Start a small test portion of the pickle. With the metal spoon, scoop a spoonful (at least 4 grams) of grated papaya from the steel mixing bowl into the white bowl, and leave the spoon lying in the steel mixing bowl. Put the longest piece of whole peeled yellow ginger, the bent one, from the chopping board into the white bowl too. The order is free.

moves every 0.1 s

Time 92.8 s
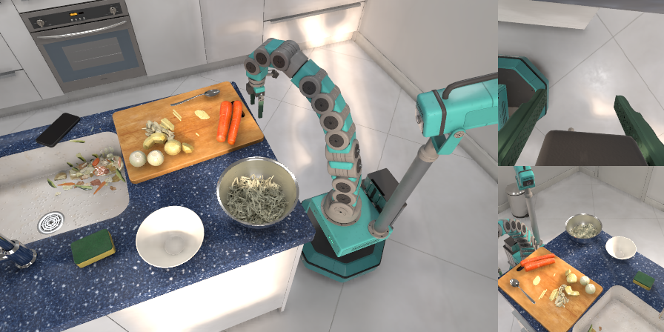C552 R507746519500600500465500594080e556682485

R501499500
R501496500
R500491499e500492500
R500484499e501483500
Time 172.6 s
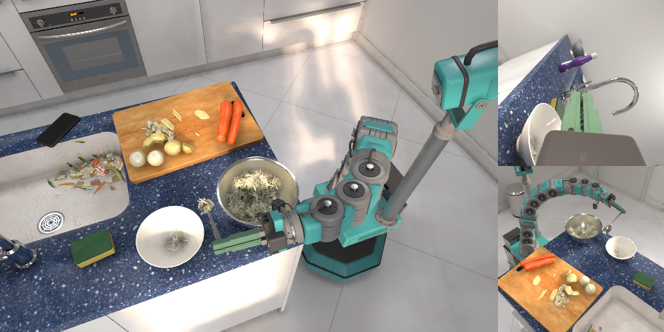C552 R485660324403506478485409538001e580658393

R549511529512516500500
R544511531504515499500e535500497
R537509530498514498500e527501498
R527506524496511498500e519500497
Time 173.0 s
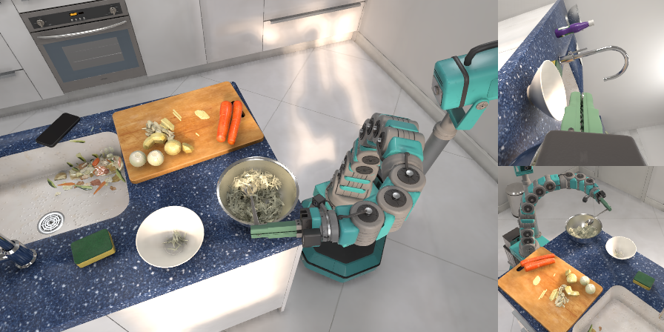C552 R503664335400508497492407536001e596658393

R517503516497508499500
R508501509498505499500
hold
hold
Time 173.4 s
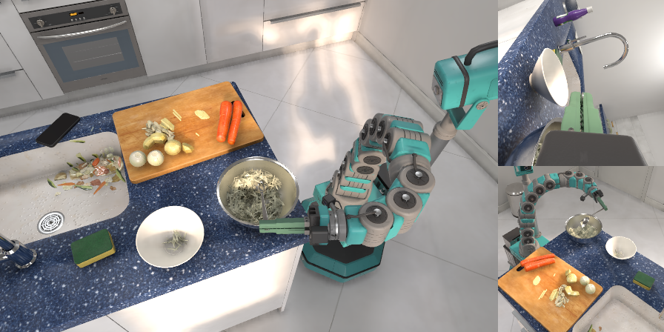C552 R506665338400509503493408539001e600658392

hold
hold
hold
hold
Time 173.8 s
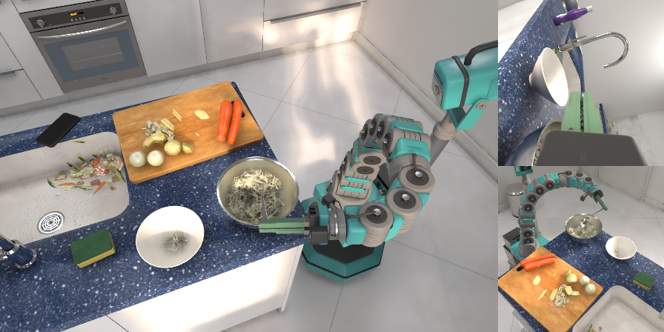C552 R506665338400509503493408539001e600658392

hold
hold
hold
hold
hold
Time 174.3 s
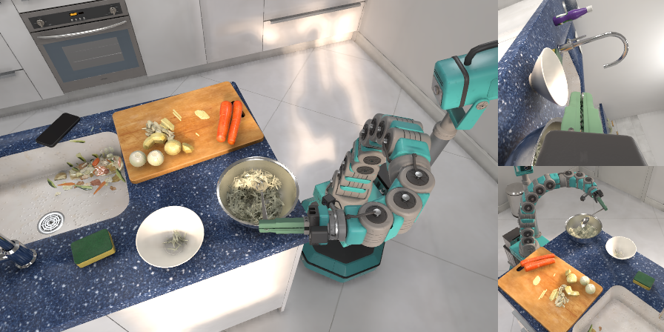C552 R506665338400509503493408539001e600658392

hold
hold
hold
hold
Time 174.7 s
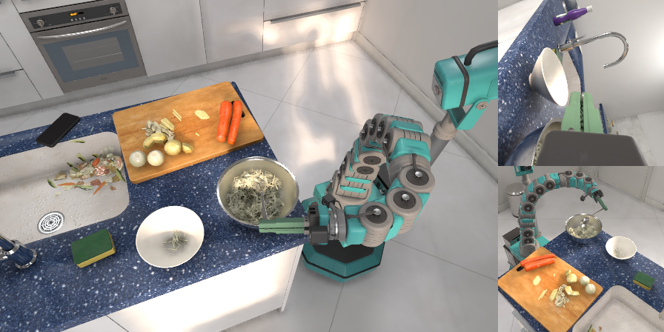C552 R506665338400509503493408539001e600658392

hold
hold
hold
hold
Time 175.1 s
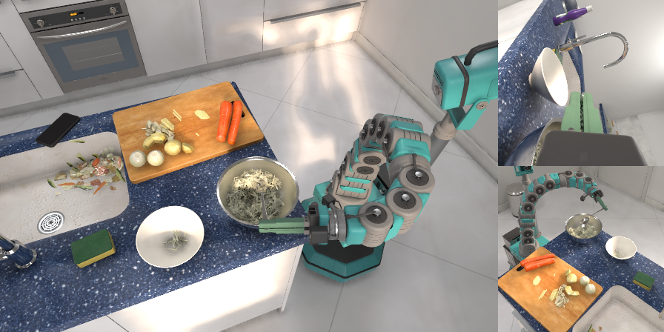C552 R506665338400509503493408539001e600658392

hold
hold
hold
hold
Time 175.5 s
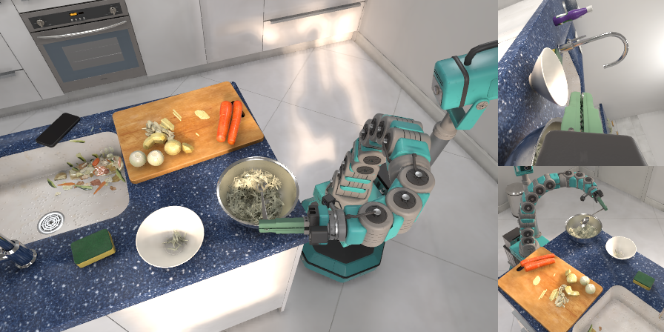C552 R506665338400509503493408539001e600658392

hold
hold
hold
hold
hold
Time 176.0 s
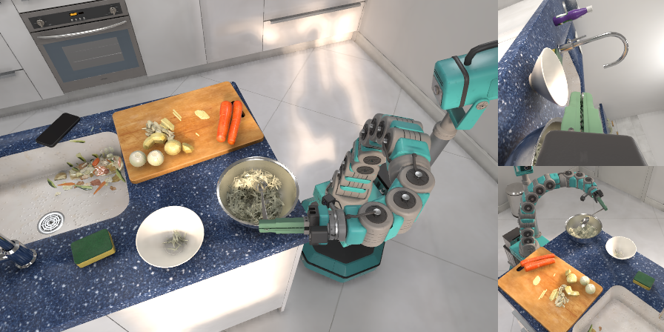C552 R506665338400509503493408539001e600658392

hold
hold
hold
hold
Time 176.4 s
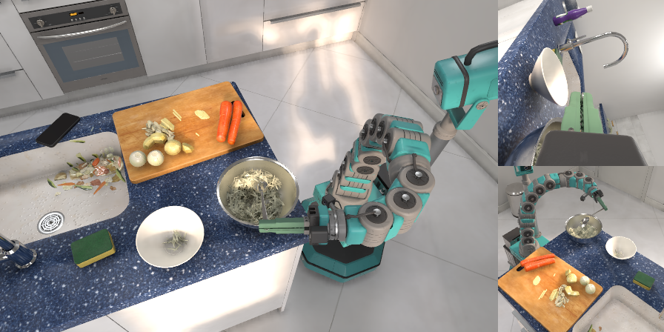C552 R506665338400509503493408539001e600658392

hold
hold
hold
hold
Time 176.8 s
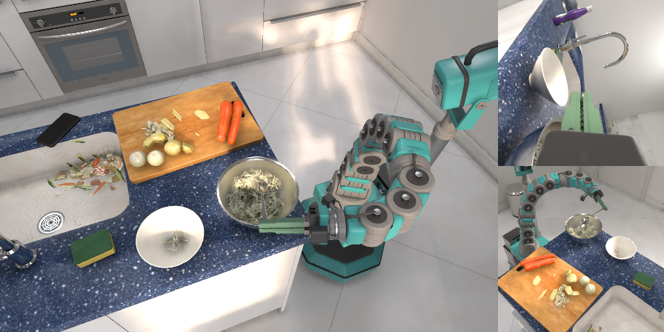C552 R506665338400509503493408539001e600658392

hold
hold
hold
hold
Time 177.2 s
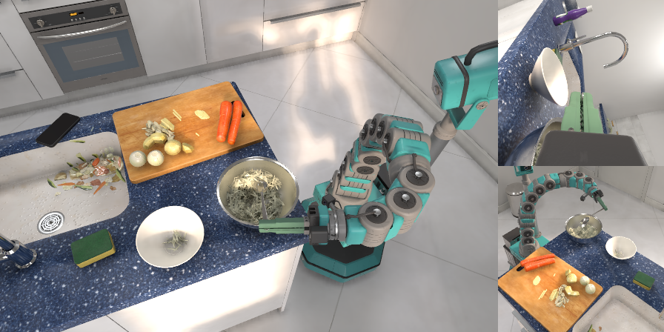C552 R506665338400509503493408539001e600658392

hold
hold
hold
hold
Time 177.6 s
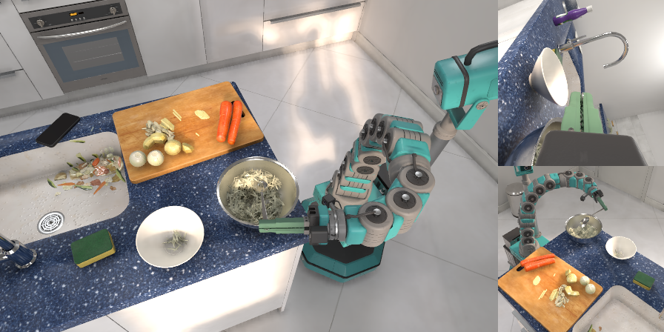C552 R506665338400509503493408539001e600658392

hold
hold
hold
hold
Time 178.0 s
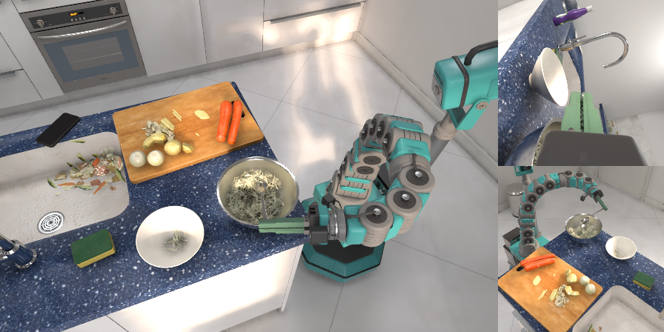C552 R506665338400509503493408539001e600658392

hold
hold
R500498501497500500500
R501498501493500500500
